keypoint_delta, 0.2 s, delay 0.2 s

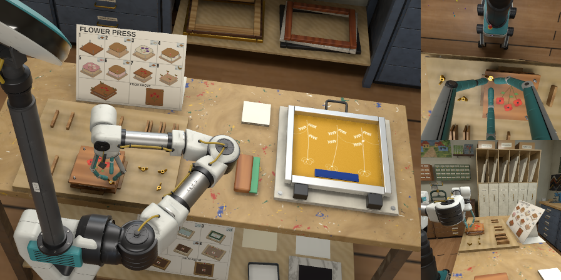R -250 1600 1101, -1 100 -1, -84 0 54, 18, tips 0 -16 199, 13 8 199, -13 8 199. Base. Camera 1695, 4 78 62, 100 -6 0

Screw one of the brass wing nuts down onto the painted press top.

R502518500496499496505499508t500500500i500500500m499499500 B500500500
